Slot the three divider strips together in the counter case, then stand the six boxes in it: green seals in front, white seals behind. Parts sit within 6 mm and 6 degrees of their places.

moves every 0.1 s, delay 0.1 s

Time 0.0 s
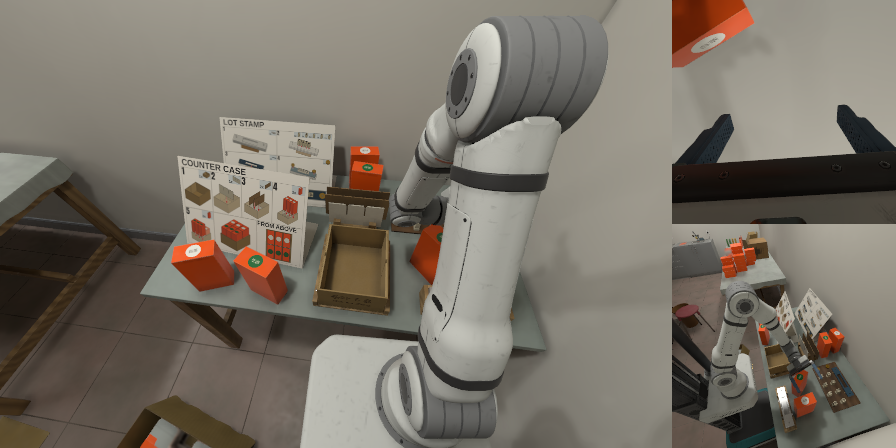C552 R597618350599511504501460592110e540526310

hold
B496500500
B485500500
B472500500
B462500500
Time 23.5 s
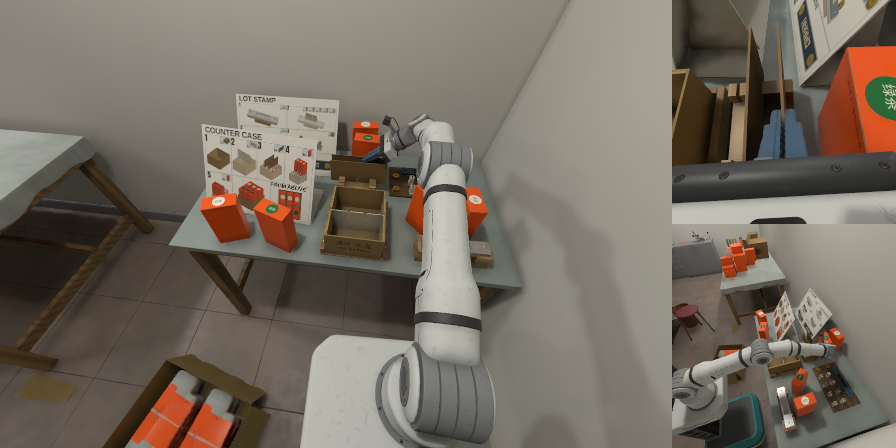C552 R524656449424564510513500599002e556587356

R500456501501504499500
R501450501501508497500
R501452502500513496500
R502459502499517496500
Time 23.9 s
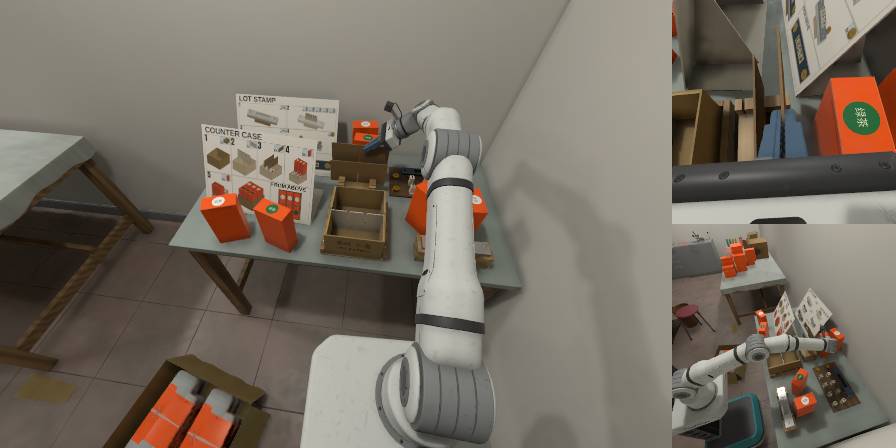C552 R524642450426565514518499598002e555576353

R502465503499520496500
R501465502500520496500
R499466498500520497500
R497467494500520498500
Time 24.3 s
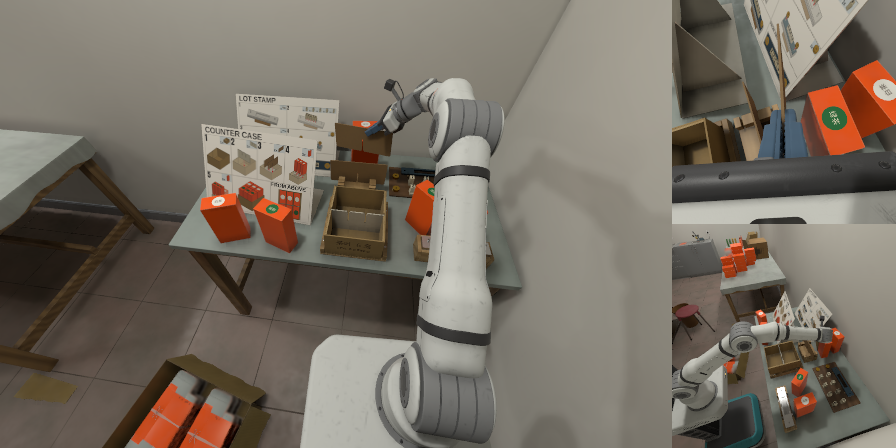C552 R525626451436570532543498590002e551558344

R494471486500520499500
R489475478499520499500
R485482471498520500500
R483488468498520500500
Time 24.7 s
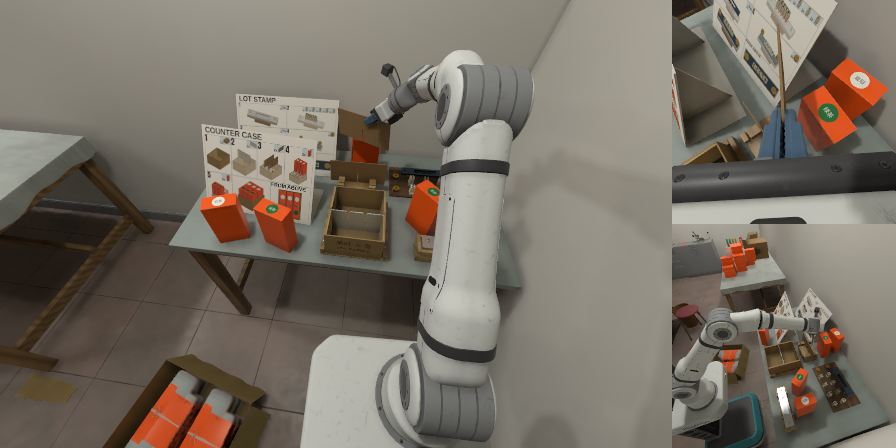C552 R523615446449571548567498575002e546541330

R482494465498520500500
R481497462499520501500
R484502459500520501500
R489507458500520501500
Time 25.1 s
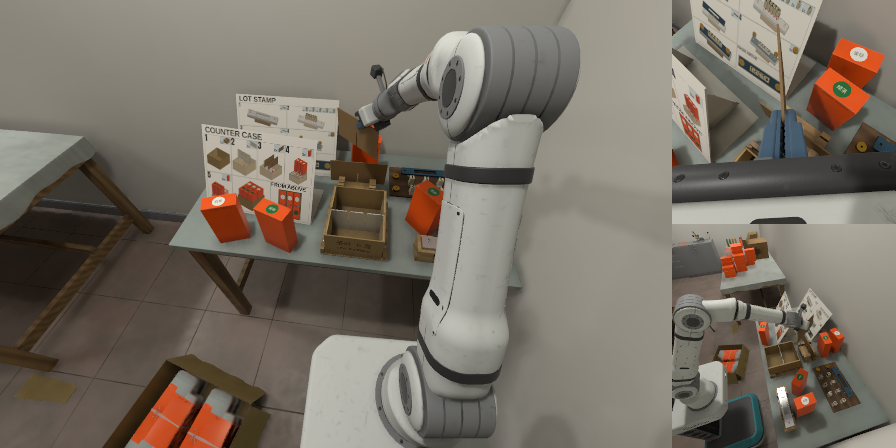C552 R516611432464572559585499553002e539528313

R495512458501520502500
R500515458502519502500
R506519459502519501500
R509522460502519501500
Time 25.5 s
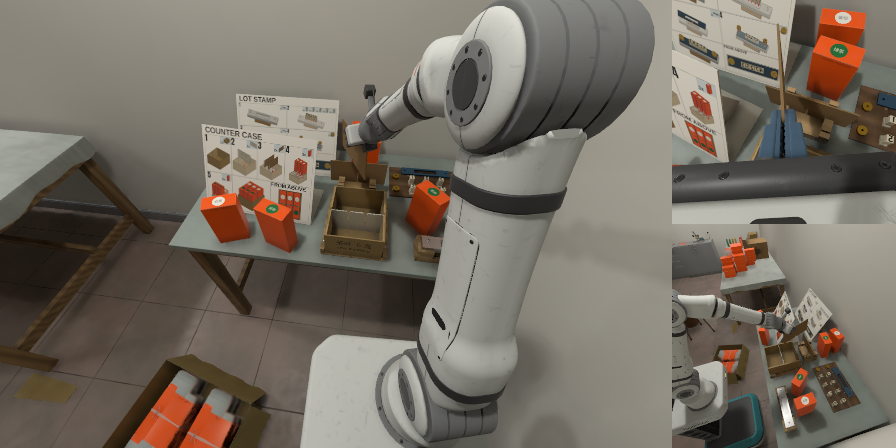C552 R513616414481570568596501527002e535521298

R512526461503519502500
R514528460505519502500
R515530459504517501500
R515532459502514500500
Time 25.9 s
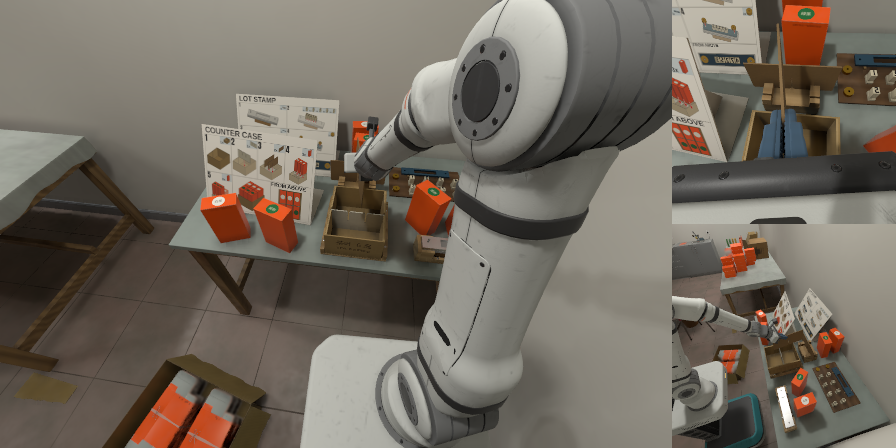C552 R518625398499567574600502500002e533518291

R512531467499509499500
R508528478498504499500
R504518489498501499500
hold
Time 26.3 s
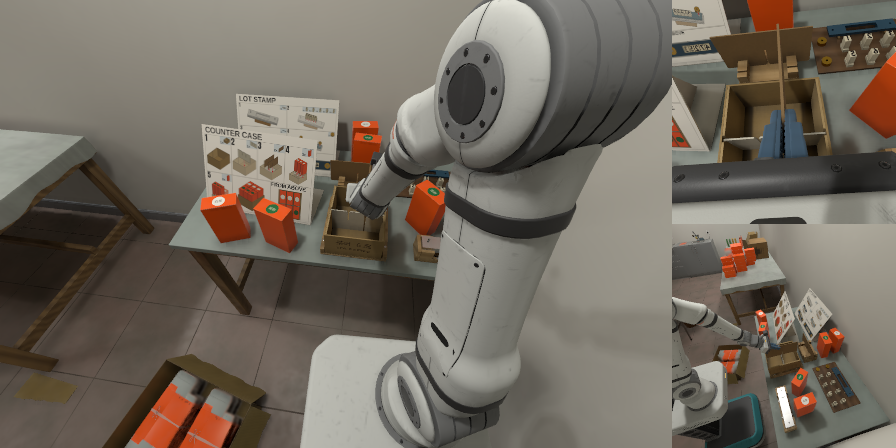C552 R523637385510566574599501486002e531519293

R500500499499500500500
hold
hold
hold
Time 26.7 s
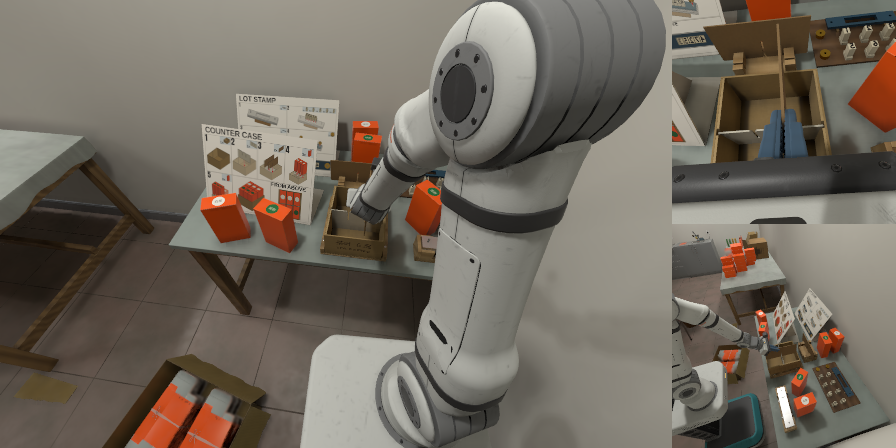C552 R523639383510567573599500486002e531520294

R501502500
R501504501
R500506501
R500506501
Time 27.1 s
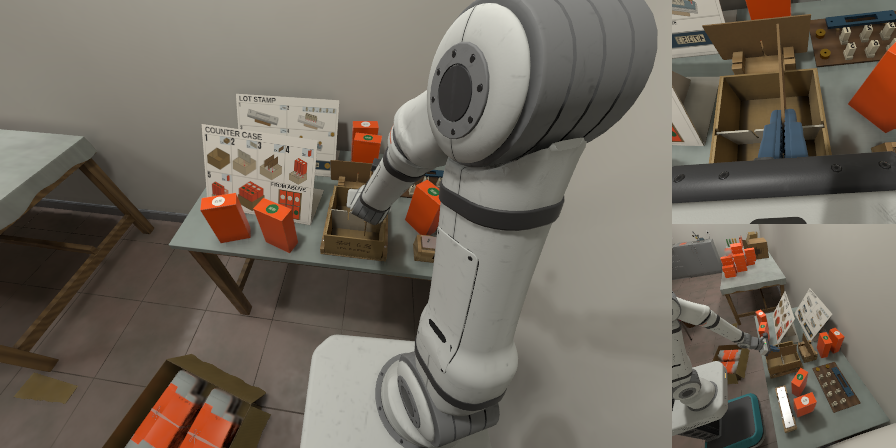C552 R523640384510567573599500486002e531520295

R500506500
R500505501
R500505501
R500505500
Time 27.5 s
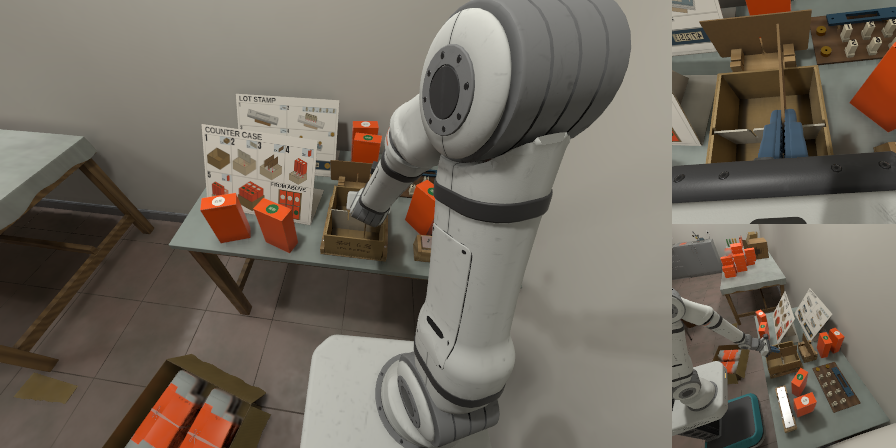C552 R523642384510567573599500486002e530521297

R500506499
R500505499
R500504500501500500500
R500501500
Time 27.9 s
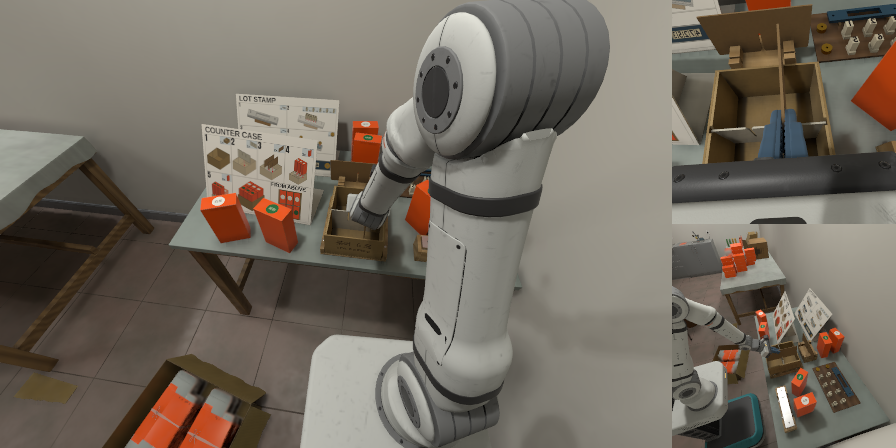C552 R523645384510567573599500486002e529522300

hold
hold
R500512499
R500525499
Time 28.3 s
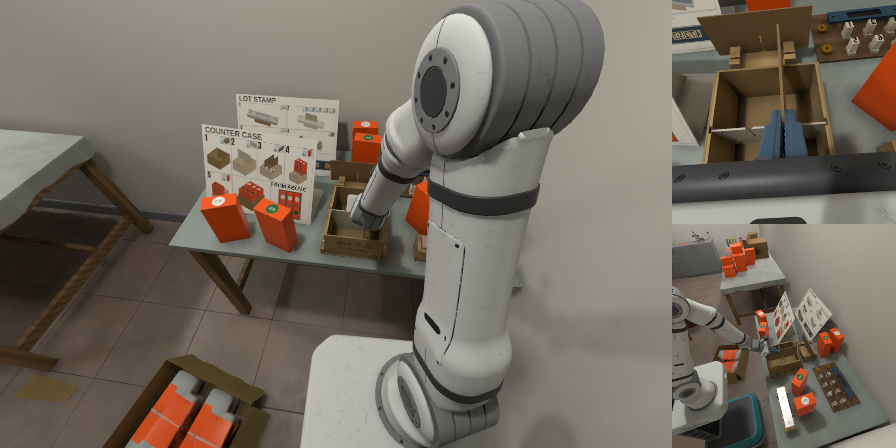C552 R523645384510567574599500486002e529522300

R499538499501500500500
R499541499
R499537498501500500500
R500529499501500500500
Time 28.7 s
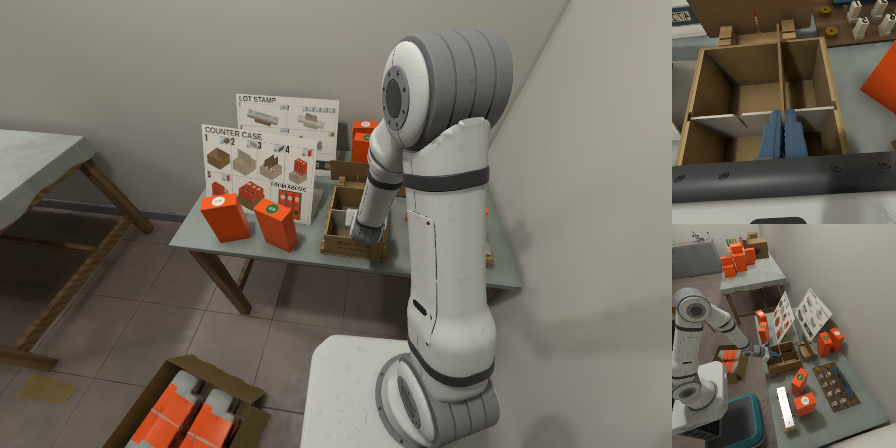C552 R523660383511566574599500486002e525530313

R500520499
R500513499
hold
R500502499500500500516
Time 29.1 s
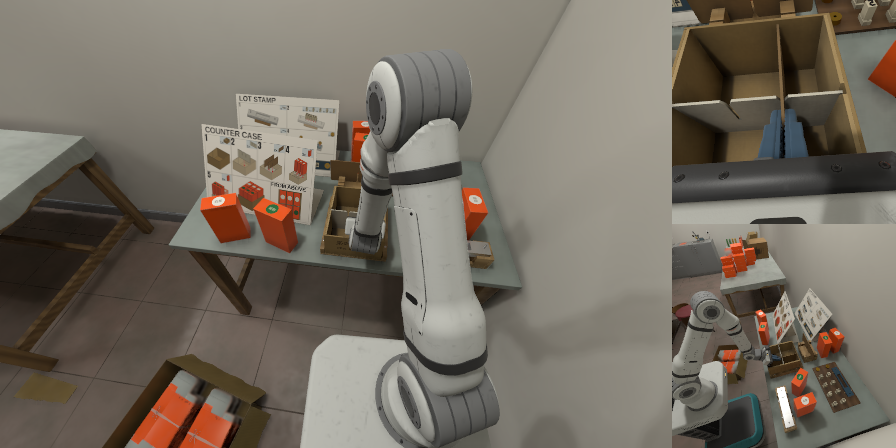C552 R523667383511565575599500486002e522537323

hold
hold
hold
R500499500
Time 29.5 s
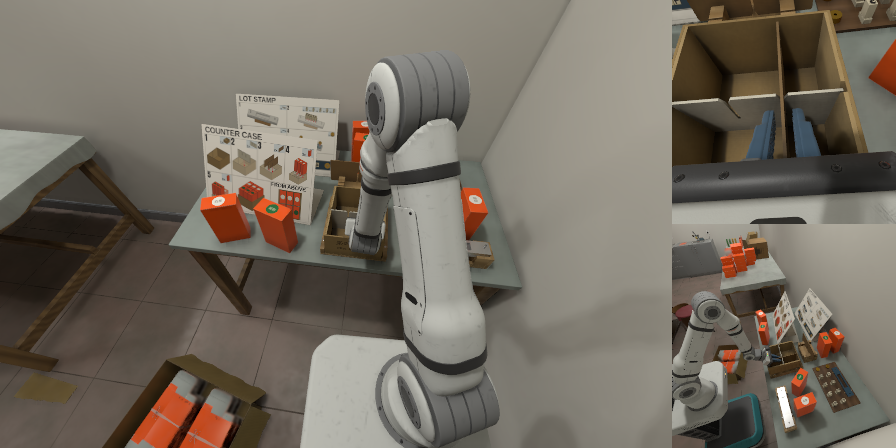C552 R523667383511565575599500486018e522537323

hold
hold
R500486500
R499471502501499500506
R497457508501497499500
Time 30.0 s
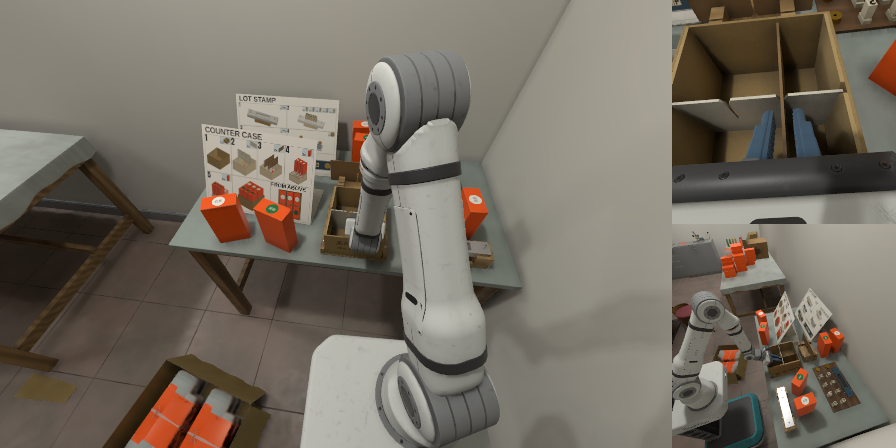C552 R523666383511565575599500486018e523536321

R495452514499494498500
R492453522495489496500
R490459525492486495500
R488466528491483495500
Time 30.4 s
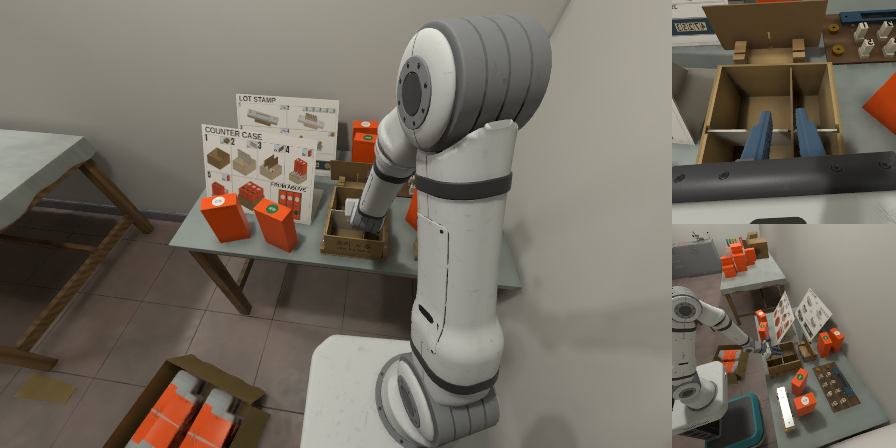C552 R521648388506566574600497494024e528525306

R487471528491483496500
R488476525493484497500
R490481522494485498500
R492484521495486498500
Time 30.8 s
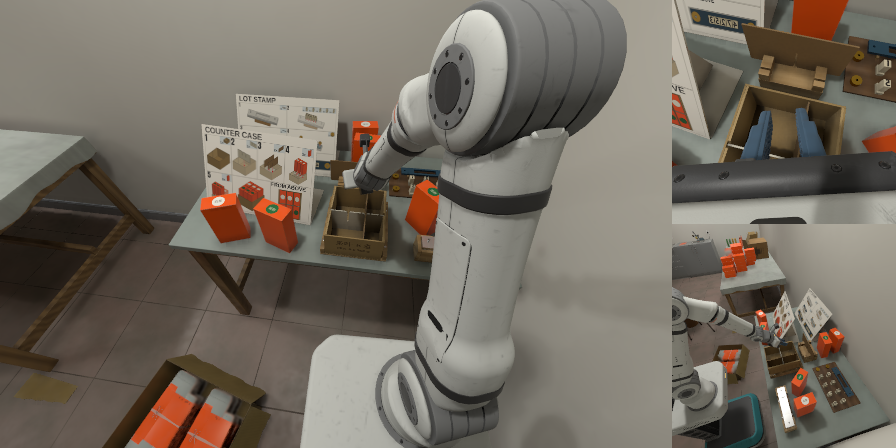C552 R516636399493575566598492518024e532522300

R492482524495484499500
R492481527496481500500
R495482530496479501500
R501485531497480501500
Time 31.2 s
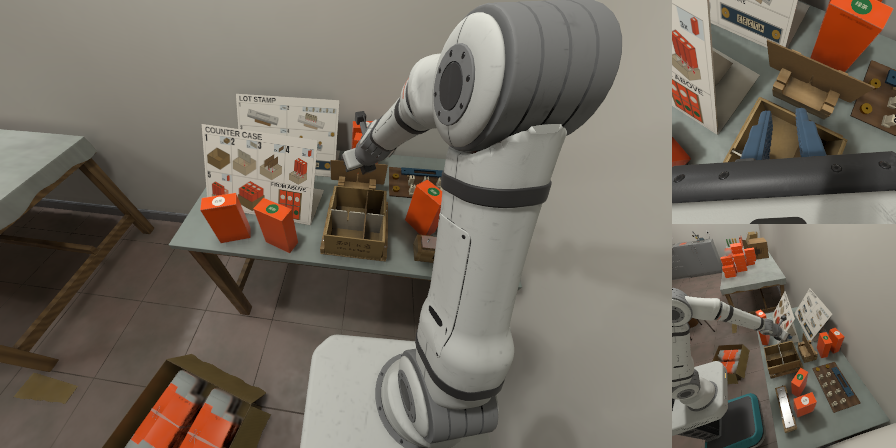C552 R512629409480579557591493541024e534523304

R506489531497480502500
R509492530498480503500
R511494529500480503500
R512496527501480504500
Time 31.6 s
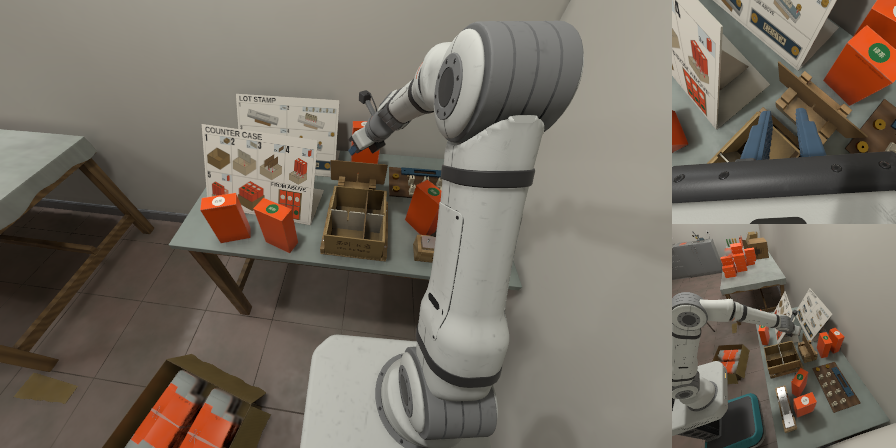C552 R514624421463581546576498565024e539529314

R513499525502480504500
R514502524503481505500
R513506522503481505500
R511510520503481506500
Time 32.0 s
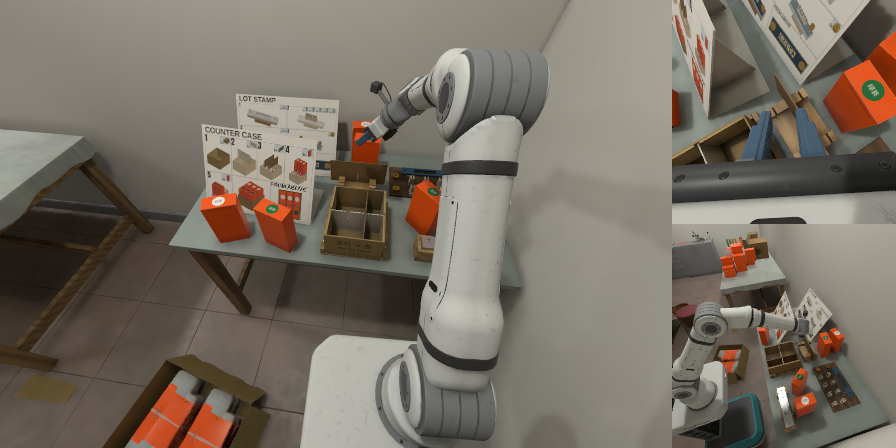C552 R519623432447577535555500584024e545539327

R509515516504481506500
R507519513504482507500
R504524508504482507500
R502530504502483507500
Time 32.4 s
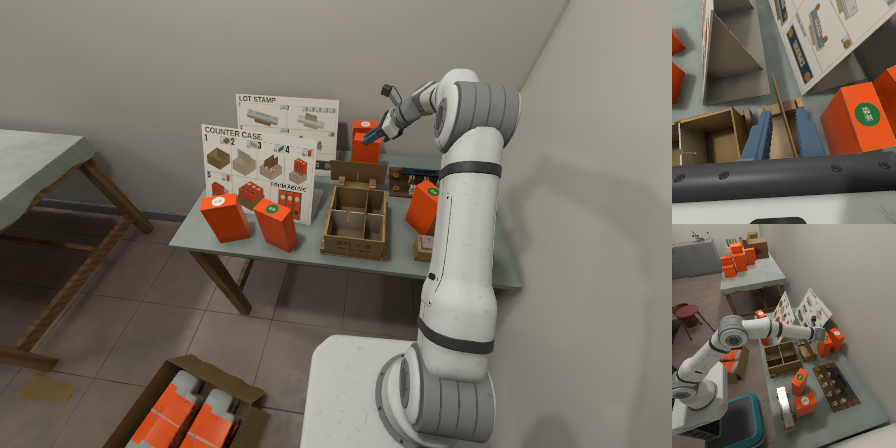C552 R523629439433570522530499595024e551553340

R500535501500488506500
R500532500499494504500
R500519499
R500506499
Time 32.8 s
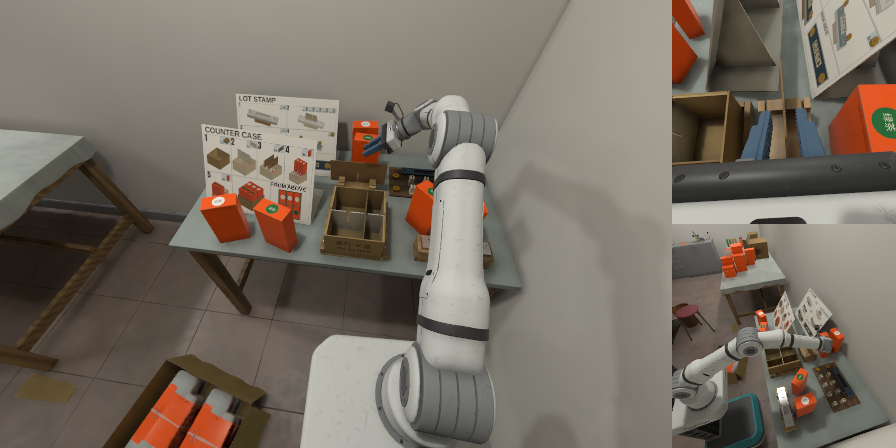C552 R523642440424564510513500599024e555568349

hold
hold
R503514499
R505527499
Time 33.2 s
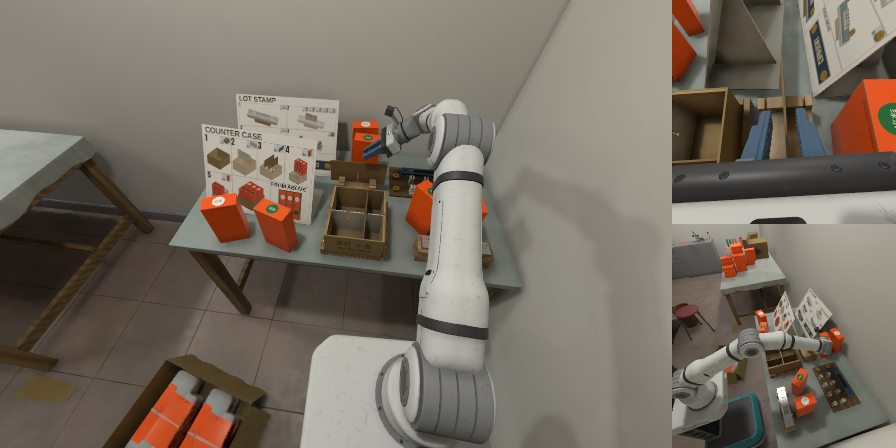C552 R523643440424564510513500599024e555569349

R505533499
R502526500500499500500
R500515499
hold
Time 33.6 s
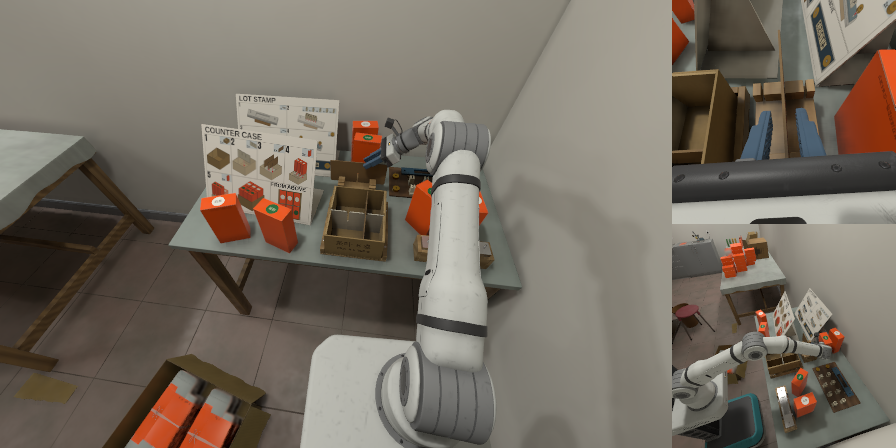C552 R525654440424564510513500599024e556574352

hold
R500499499500500500476
hold
hold
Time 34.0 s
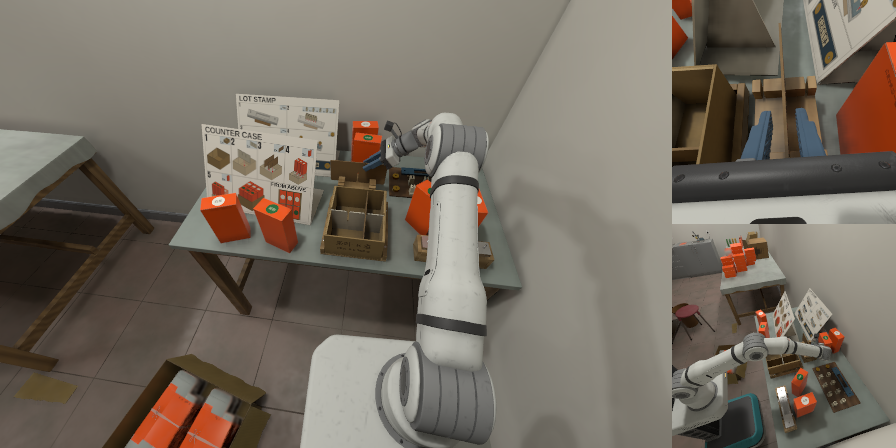C552 R524656440424564509512500599019e556575352

hold
hold
hold
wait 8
R500486499
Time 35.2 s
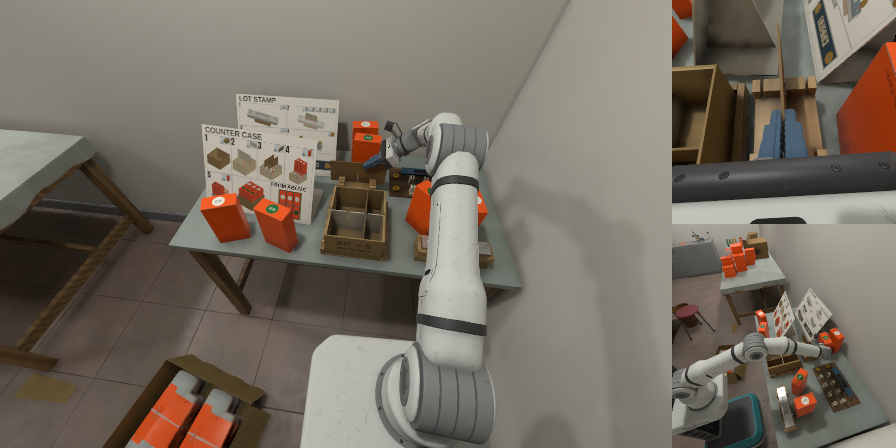C552 R525656440424564510512500599002e556575352

R500471498500501500500
R501455495500503500500
R501450491500507500500
R502451486500512500500
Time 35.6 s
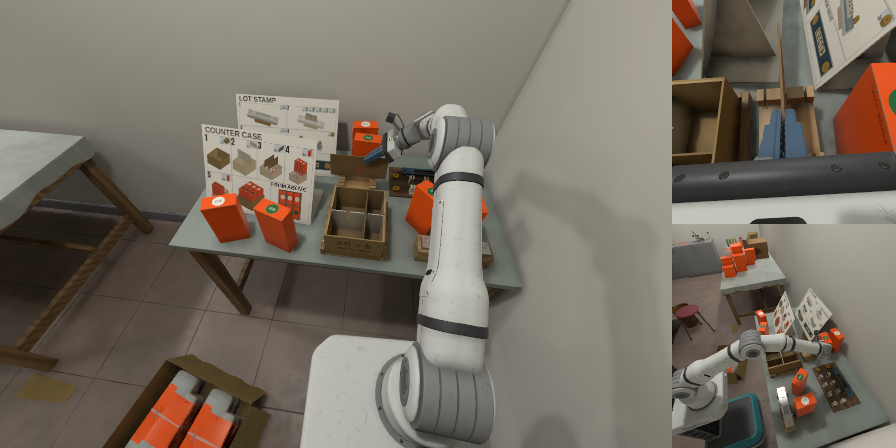C552 R525643438424564512515500599002e555564346

R502456481499517500500
R503462476499519500500
R504466474499520500500
R505469471499520499500
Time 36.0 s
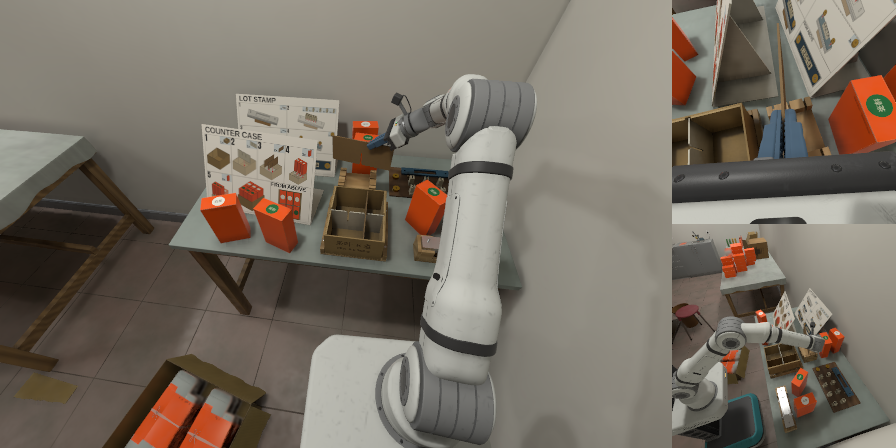C552 R526628432428564527535500594002e554547334

R505471469499520499500
R503473468500520500500
R502474467500520500500
R497476466499520500500
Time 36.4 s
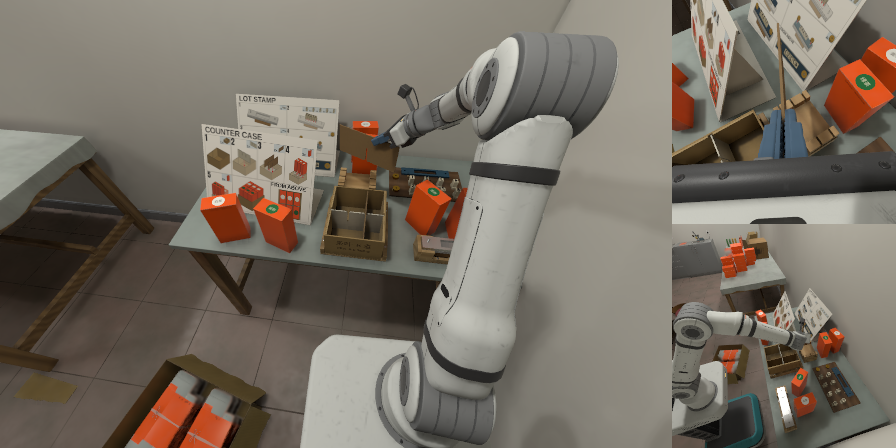C552 R528616420439565546561501580002e550529314

R492479466499520500500
R485484466499520500500
R480488467499520500500
R476492468499520500500
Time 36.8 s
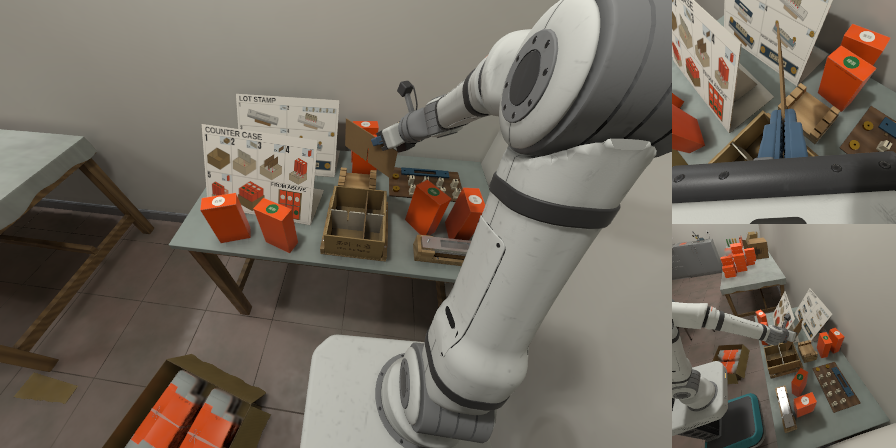C552 R525607406455565561581501559002e543519292

R474496470500520499500
R473503471500520500500
R474509473499519500500
R480515478499516500500
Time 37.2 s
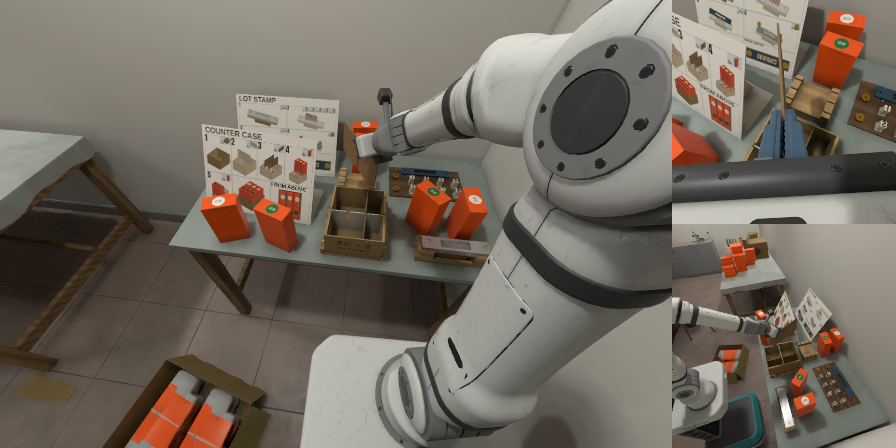C552 R515606394474566571594501533002e539515275

R486519486499513500500
R491525491500514500500
R495534495501517501500
R498542497500518501500
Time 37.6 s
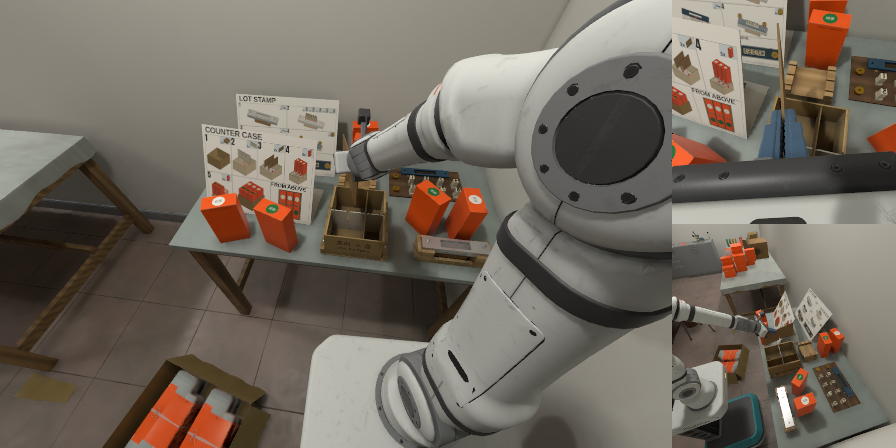C552 R509613386491567573599500512002e536514275

R501548499500517500500
R502548500499514500500
R501541500500508500500
R500528500
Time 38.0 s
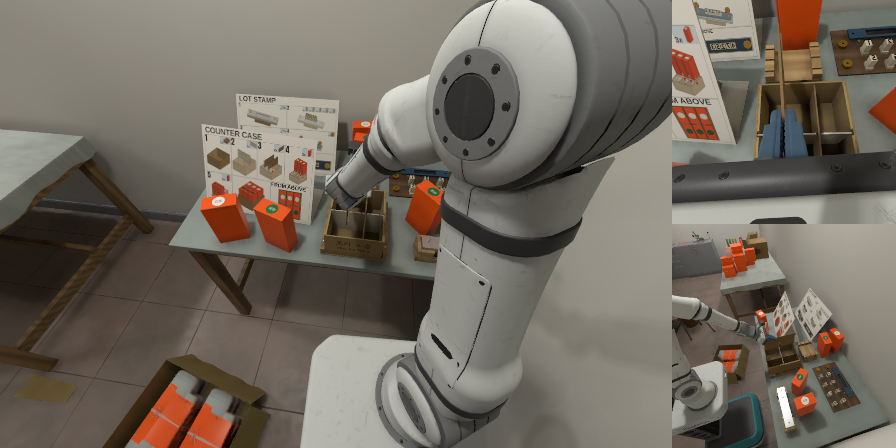C552 R509632385508567574599500489002e528518290

R500513499
hold
hold
hold
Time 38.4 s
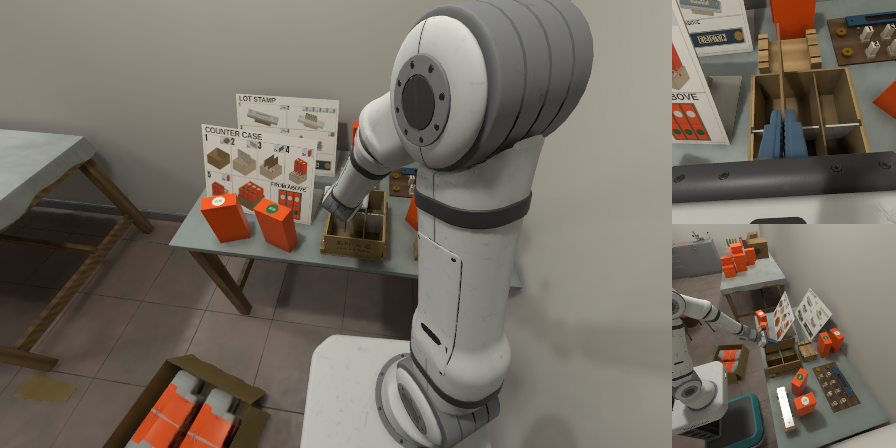C552 R509639385510567573599500486002e524521296

hold
R500500500
R500502500
R500504499500501500500
R501506499
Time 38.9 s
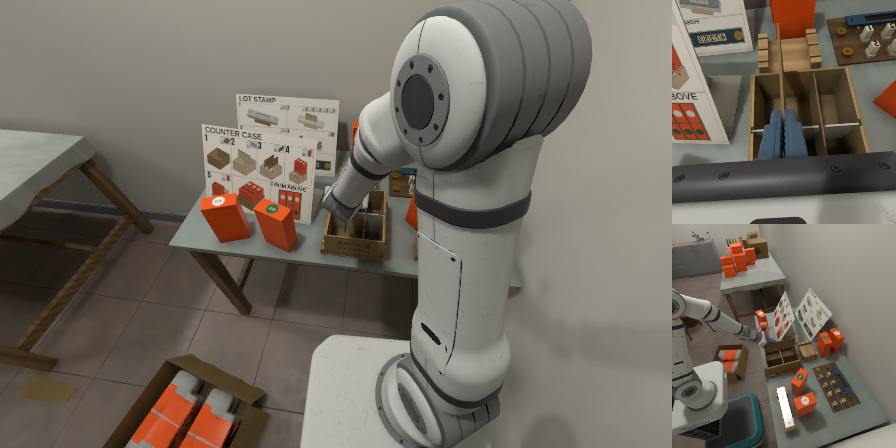C552 R509639385510567573599500486002e524521296

R500506499
R500506500
R500507501
R501507502
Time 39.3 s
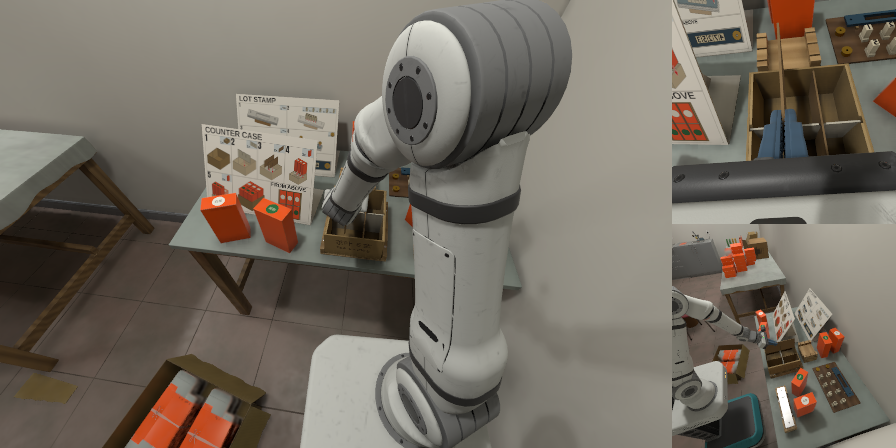C552 R509641385511566574599500485002e523522298

R501508501
R500507500
R500507500
R500504500
